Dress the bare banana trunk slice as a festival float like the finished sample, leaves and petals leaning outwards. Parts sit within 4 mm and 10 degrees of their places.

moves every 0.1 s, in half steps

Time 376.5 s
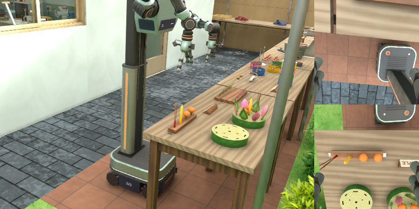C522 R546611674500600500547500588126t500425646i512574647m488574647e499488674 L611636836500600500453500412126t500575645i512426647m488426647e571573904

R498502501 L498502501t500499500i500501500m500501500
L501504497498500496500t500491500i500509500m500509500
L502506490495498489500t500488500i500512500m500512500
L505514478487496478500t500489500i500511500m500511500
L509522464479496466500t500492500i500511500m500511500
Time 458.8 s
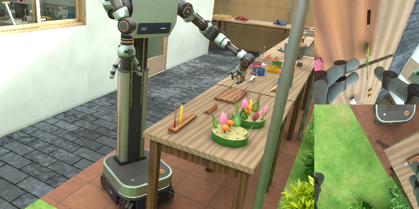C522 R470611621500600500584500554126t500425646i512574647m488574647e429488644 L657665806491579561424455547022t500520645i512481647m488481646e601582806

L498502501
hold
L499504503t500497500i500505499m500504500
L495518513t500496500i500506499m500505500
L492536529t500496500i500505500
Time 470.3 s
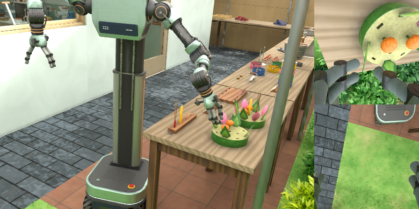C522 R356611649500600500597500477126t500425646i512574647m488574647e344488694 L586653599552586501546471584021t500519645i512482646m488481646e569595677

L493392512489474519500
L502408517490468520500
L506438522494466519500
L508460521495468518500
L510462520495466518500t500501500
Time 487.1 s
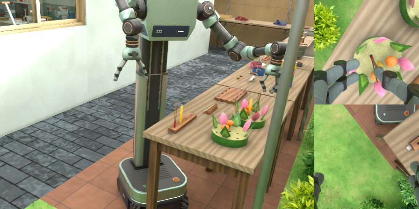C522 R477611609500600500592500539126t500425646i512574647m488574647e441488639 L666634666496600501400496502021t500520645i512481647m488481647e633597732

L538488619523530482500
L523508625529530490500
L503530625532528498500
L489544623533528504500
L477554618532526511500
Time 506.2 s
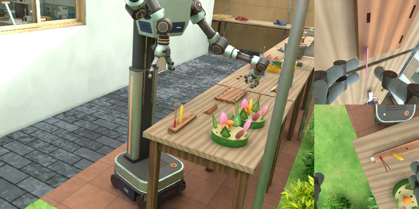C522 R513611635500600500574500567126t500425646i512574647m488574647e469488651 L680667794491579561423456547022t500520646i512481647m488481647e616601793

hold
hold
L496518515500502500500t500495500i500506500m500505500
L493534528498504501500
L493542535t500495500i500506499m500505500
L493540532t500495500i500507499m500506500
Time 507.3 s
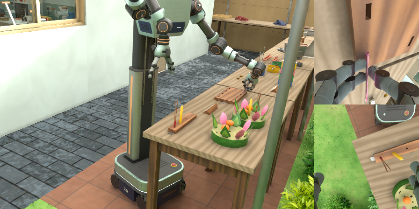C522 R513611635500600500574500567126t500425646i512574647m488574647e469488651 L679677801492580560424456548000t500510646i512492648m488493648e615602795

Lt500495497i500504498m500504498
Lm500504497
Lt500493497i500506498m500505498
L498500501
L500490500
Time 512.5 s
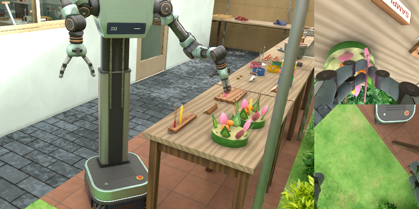C522 R413611610500600500592500538126t500425646i512574647m488574647e377488639 L612642683539591514507482598000t500509645i512493647m488493647e564602749

L454484415472558489500
L451494404476562487500
L452500397481562489500
L452506392490562489500
L455512390498558487500
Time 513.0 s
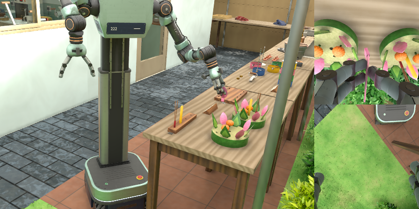C522 R413611610500600500592500538126t500425646i512574647m488574647e377488639 L600640657544586475556496583000t500509645i512493647m488493647e554610746

L455520386509558487500
L458524387515556486500
L460534386520558481500
L465544392521554479500
L470556406517548480500
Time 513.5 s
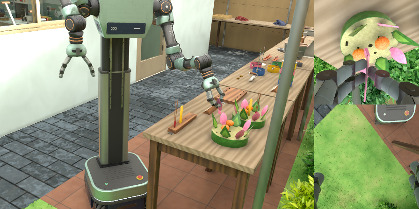C522 R413611610500600500592500538126t500425646i512574647m488574647e377488639 L590648627540585465587477544000t500509645i512493647m488493647e536615719

L475566421513540480500
L485562452506526486500
L495546480501512493500
L499526498
L500510504500500500500
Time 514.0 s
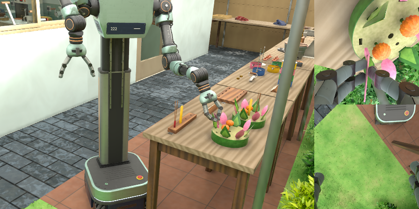C522 R413611610500600500592500538126t500425646i512574647m488574647e377488639 L586661614541583462591466524000t500509645i512493647m488493647e530614710

hold
L501502502500500500500
hold
hold
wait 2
L502500504
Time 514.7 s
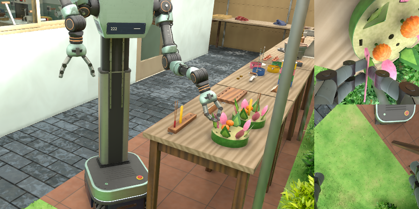C522 R413611610500600500592500538126t500425646i512574647m488574647e377488639 L586661615541583462591466523000t500509645i512493647m488493647e530613710

hold
hold
hold
L499506503498500505500
L499514503498500510500
L502522504498500510500
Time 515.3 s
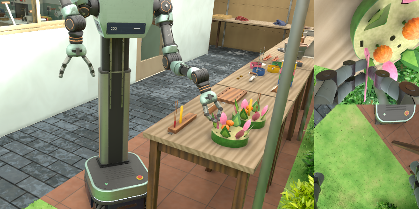C522 R413611610500600500592500538126t500425646i512574647m488574647e377488639 L586662615538584462592469524000t500509645i512493647m488493647e531613710

L501524502498500505500
L499520503
L498516501498500501500
L499514503
L499514503
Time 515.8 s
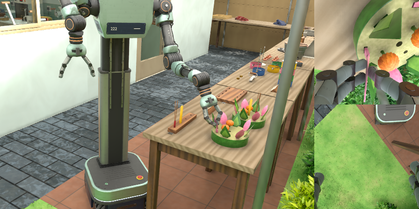C522 R413611610500600500592500538126t500425646i512574647m488574647e377488639 L586667615536584461593472524000t500509645i512493647m488493647e532613710

L499518503
L500518500
L501518502
L501512502
L499508503
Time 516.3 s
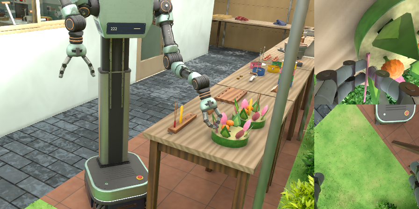C522 R413611610500600500592500538126t500425646i512574647m488574647e377488639 L586671615536584461593472524000t500509645i512493647m488493647e532613710

hold
hold
Lt500495498i500506497
Lt500496499i500505498m500504499
Lt500499500i500501500m500501500
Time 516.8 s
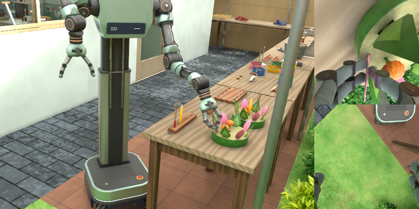C522 R413611610500600500592500538126t500425646i512574647m488574647e377488639 L586672615536584461593472524000t500509646i512494647m488493647e532613710

L499498503t500501500i500499500m500499500
Lt500502500i500498500m500498500
L497496504t500503500i500496500m500496500
L491484509t500504500i500495500m500495500
L484470517t500511500i500488500m500488500
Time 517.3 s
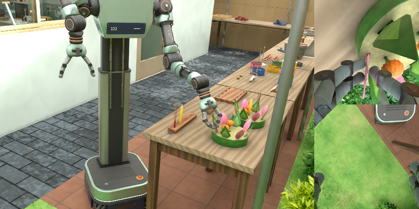C522 R413611610500600500592500538126t500425646i512574647m488574647e377488639 L586670616536585461593472524006t500513646i512490647m488489647e531614711

L476454523i500489499m500489499
L473446527498498501500
L474452528493490508500i500496500
L478462528484482517500
L476470534471466527500
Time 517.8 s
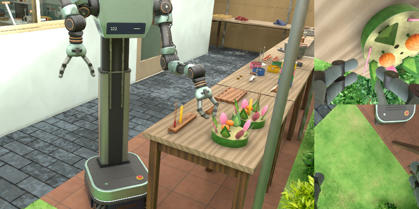C522 R413611610500600500592500538126t500425646i512574647m488574647e377488639 L579658622534584458592478532027t500523646i512479647m488479646e528617719

L474476542461454539500
L467480547458444545500
L466484548461440548500
L464488549465438551500
L464492549466436552500
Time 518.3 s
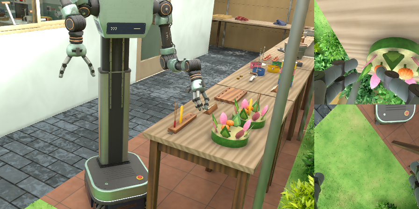C522 R413611610500600500592500538126t500425646i512574647m488574647e377488639 L571653633526579445565528571027t500523646i512479647m488478646e528620738

L464494549468436553500
L464496549471436554500
L466498548474440555500
L466500545474440557500
L466502545473440560500
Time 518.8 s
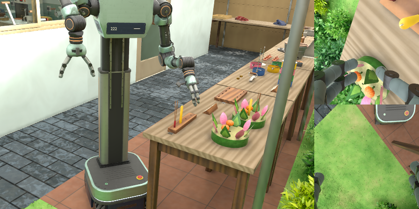C522 R413611610500600500592500538126t500425646i512574647m488574647e377488639 L561651645522575438497564577027t500523646i512479647m488478646e525619756

L466504545473442560500
L468506544474446561500
L469508542473448564500
L473510540474452566500
L473514540473454569500
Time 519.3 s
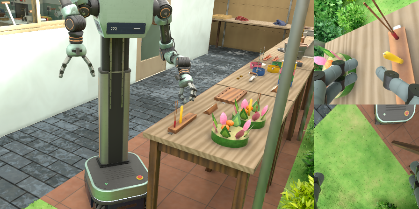C522 R413611610500600500592500538126t500425646i512574647m488574647e377488639 L553652655513570429430557544027t500523646i512479647m488478646e527613774

L475516535473458569500
L476524532473460569500
L478530524475464568500
L480538514479470562500
L487538502485480543500
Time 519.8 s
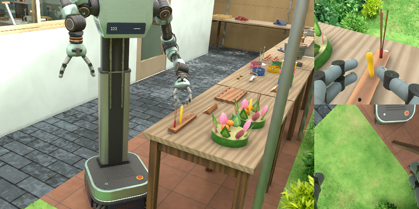C522 R413611610500600500592500538126t500425646i512574647m488574647e377488639 L547658662500556417401510506027t500523646i512479647m488478646e528606785

L494532492493490521500
L497520490
L498510496499500503500
hold
hold
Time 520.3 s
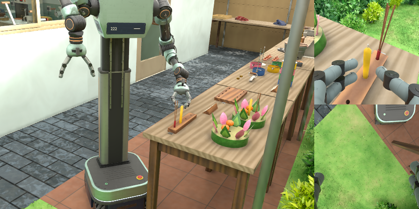C522 R413611610500600500592500538126t500425646i512574647m488574647e377488639 L546663660499553415400500501027t500523646i512479647m488478646e525608783

L499506489502502499500
L499510476504502498500
L498514468
L498516468
L498512474
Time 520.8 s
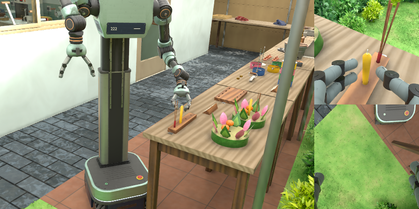C522 R413611610500600500592500538126t500425646i512574647m488574647e377488639 L545665654498555416400500502027t500523646i512479647m488478646e522613776

L500508482
hold
hold
hold
Lt500494499i500504500m500504500
L498502501i500505500
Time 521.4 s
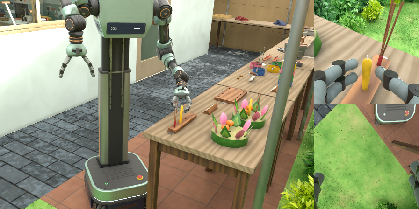C522 R413611610500600500592500538126t500425646i512574647m488574647e377488639 L546666652498555416400500502023t500520646i512480647m488480646e521614773

Lt500494500i500505500m500504500
Lt500495500i500505500m500504500
Lt500495500i500505500m500504500
Lt500495500i500505500m500504500
Lt500495500i500505500m500504500
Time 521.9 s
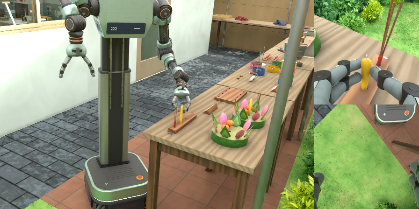C522 R413611610500600500592500538126t500425646i512574647m488574647e377488639 L545666652498555416400500502010t500513646i512486647m488486646e521614773

Lt500501500i500501499m500504500
Lm500505500
Lt500497499i500503499m500501500
Lt500492497i500505499m500501499
Lt500491497i500505499
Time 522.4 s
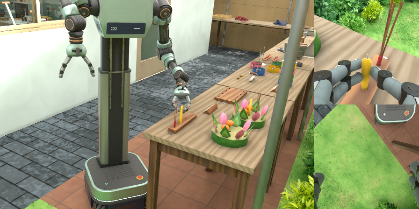C522 R413611610500600500592500538126t500425646i512574647m488574647e377488639 L545666652498555416400500502008t500512646i512487647m488487647e521614773

Lt500493498i500506498m500502499
Lm500503499
Li500507498
Lt500495498
hold
Lt500498500i500500499m500505498
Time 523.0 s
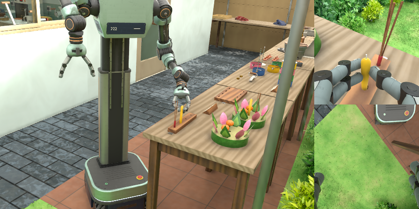C522 R413611610500600500592500538126t500425646i512574647m488574647e377488639 L545666652498555416400500502007t500512646i512487647m488487646e521614773

hold
hold
Lt500497499i500502499m500503499
Li500502500m500502500
hold
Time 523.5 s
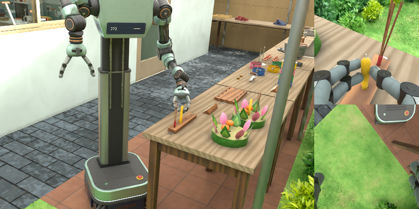C522 R413611610500600500592500538126t500425646i512574647m488574647e377488639 L545666652498555416400500502008t500512646i512485647m488488646e521614773

hold
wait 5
L500502500
hold
hold
L500492500
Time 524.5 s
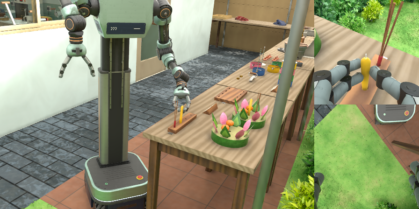C522 R413611610500600500592500538126t500425646i512574647m488574647e377488639 L545666652498555416400500502008t500512646i512485648m488488646e521614773

L500480500
L500470500
L502464499
L516448492
L533436482504502498500
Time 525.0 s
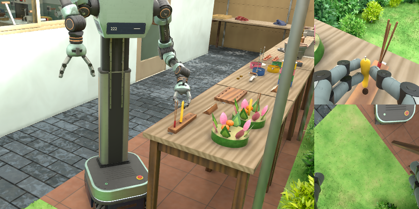C522 R413611610500600500592500538126t500425646i512574647m488574647e377488639 L546658651498555416400500502008t500512646i512485648m488488646e525613775

L559424467505504497500m500503499
L578420455505504497500i500501499
L588426453505504497500
L595432449505502497500
L603438447
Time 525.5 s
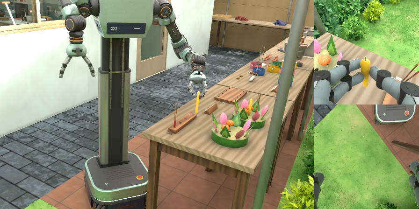C522 R413611610500600500592500538126t500425646i512574647m488574647e377488639 L567638640497559419400502506008t500512646i512485647m488489646e552607765

L606448448503500501500
L611462450
L613480449500496500500
L612508452498494501500
L602540459496494502500
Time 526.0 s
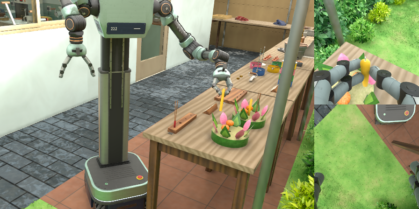C522 R413611610500600500592500538126t500425646i512574647m488574647e377488639 L596631626497560420400501504008t500512646i512485647m488489646e564602745

L575574472496496500500
L549594483496496500500
L523584493
L508560498
L501530502
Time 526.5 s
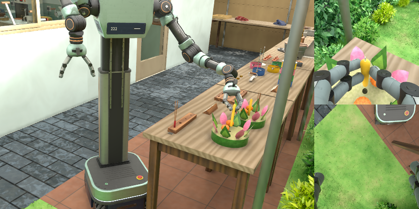C522 R413611610500600500592500538126t500425646i512574647m488574647e377488639 L608649622498558418400500502008t500512646i512485647m488489646e561604732

L496512502
hold
hold
L499502503506500499500
L498504501510500497500
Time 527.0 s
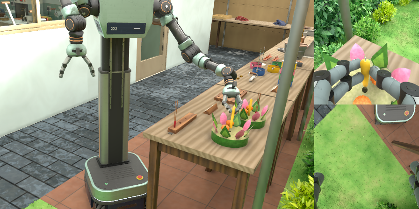C522 R413611610500600500592500538126t500425646i512574647m488574647e377488639 L608651622499559419400500502008t500512646i512485647m488489646e561605731

L496508502512500497500
L496512502510500497500
L496514502505500497500
L498516501
L499518503502500499500
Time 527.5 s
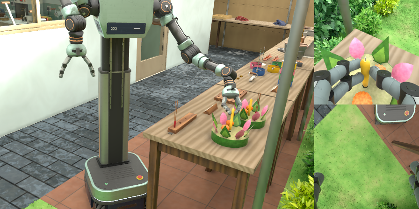C522 R413611610500600500592500538126t500425646i512574647m488574647e377488639 L607654622500564423400503502008t500512646i512485647m488489646e560605729

L501516502
L499514503
L499514503
L499518503
L498520501
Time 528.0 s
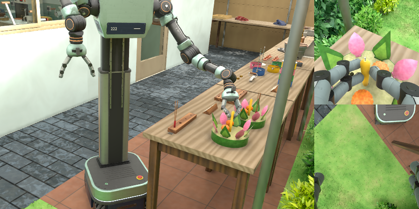C522 R413611610500600500592500538126t500425646i512574647m488574647e377488639 L607658622500565424400503502008t500512646i512485647m488489646e559605728

L498518501
L498512501
hold
hold
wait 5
Lt500499500i500501500m500501500
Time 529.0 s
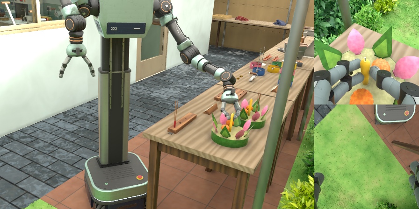C522 R413611610500600500592500538126t500425646i512574647m488574647e377488639 L607661622500565424400503502008t500512646i512485647m488489646e558606727

Lt500499500i500501500m500501500
Lt500502500i500498500m500498500
Lt500503500i500497500m500497500
Lt500504500i500495500m500496500
Lt500509500i500492500m500492500
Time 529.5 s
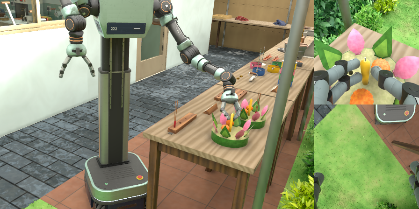C522 R413611610500600500592500538126t500425646i512574647m488574647e377488639 L607661622500565424400503502015t500516647i512481647m488485647e558606727

Lt500508499i500495499m500493500
Li500498499m500494500
hold
Li500501500
L500496509
L501488524
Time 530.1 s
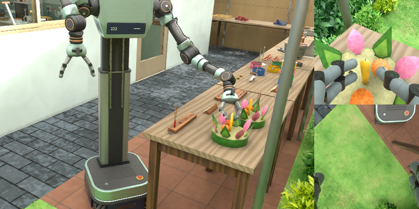C522 R413611610500600500592500538126t500425646i512574647m488574647e377488639 L607660622500565424400503502027t500523646i512478647m488478647e559606727

L499480538
L497474548
L488466553506504495500
L474458557517508485500
L457454563527514473500
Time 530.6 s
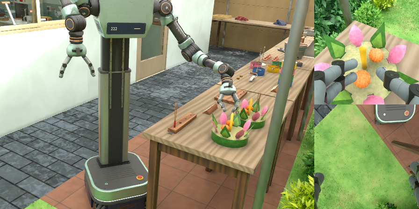C522 R413611610500600500592500538126t500425646i512574647m488574647e377488639 L605653634502569428400507505027t500523646i512479647m488478647e562604743

L441456571533518464500
L432456580536520456500
L429460582534524455500
L432468575528526462500
L451482555519522475500
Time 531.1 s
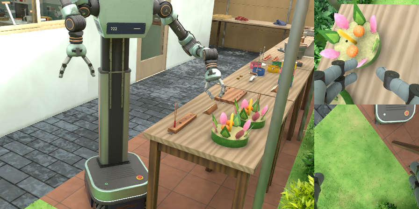C522 R413611610500600500592500538126t500425646i512574647m488574647e377488639 L589642654518583448411537529027t500523646i512479647m488478647e563599762

L468490535513516485500
L487496515
hold
hold
hold
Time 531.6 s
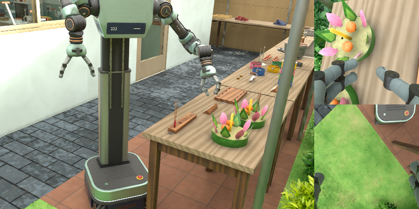C522 R413611610500600500592500538126t500425646i512574647m488574647e377488639 L585641658520585451416541537027t500523646i512479647m488478647e564597765

hold
B504495496
B513485488
B524472478
B532461471
